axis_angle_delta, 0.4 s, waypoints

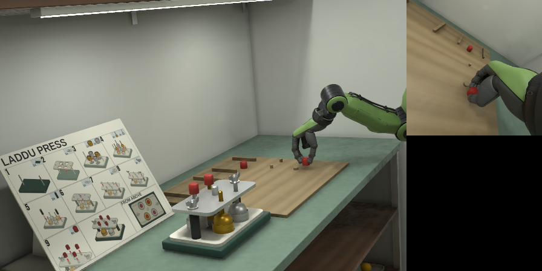R 440 -349 43, 0 0 -100, 62 -78 0, 15, tips 16 33 124, 24 63 125, 6 63 125, -10 40 61. Base. Camera 929 1354 521, -10 -97 -21, -99 12 -10

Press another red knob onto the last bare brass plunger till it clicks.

position: 1.8 1.4 7.2; rotation: -0.43 -0.36 0.83 2.6; gripper: 0.0; thumb: 0.3 2.5 -1.0; index: -0.2 -1.5 -0.5; middle: 0.0 -1.3 -0.6; ring: 0.0 0.1 -0.4
base: 0.0 0.0 0.0
